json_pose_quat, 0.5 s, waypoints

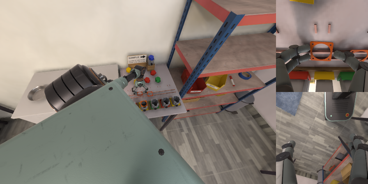R 181 -255 99, 1 0 -100, 0 100 0, 126, tips 0 -75 146, 12 74 147, -12 74 147. L 415 424 9, -16 -24 -96, 84 -55 0, 50, tips 0 34 131, 12 -33 133, -12 -33 133. Base. Head 51 57. Camera 95 55 795, 34 42 -84, 78 -63 0
{"right": {"position": [0.181, -0.255, 0.099], "rotation": [0.003, 0.000, 1.000, -0.001], "gripper": 0.126, "thumb": [0.000, -0.075, 0.146], "index": [0.012, 0.074, 0.147], "middle": [-0.012, 0.074, 0.147]}, "left": {"position": [0.415, 0.424, 0.009], "rotation": [0.070, 0.870, 0.470, -0.130], "gripper": 0.050, "thumb": [0.000, 0.034, 0.131], "index": [0.012, -0.033, 0.133], "middle": [-0.012, -0.033, 0.133]}, "base": [0.000, 0.000, 0.000], "head": [0.894, 1.000]}

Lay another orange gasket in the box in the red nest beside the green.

{"right": {"position": [0.182, -0.254, 0.099]}, "left": {"position": [0.413, 0.424, 0.007], "rotation": [0.069, 0.870, 0.470, -0.135], "gripper": 0.043, "thumb": [0.000, 0.034, 0.132], "index": [0.012, -0.028, 0.131], "middle": [-0.012, -0.028, 0.131]}, "base": [-0.001, 0.000, 0.000], "head": [0.877, 0.998]}
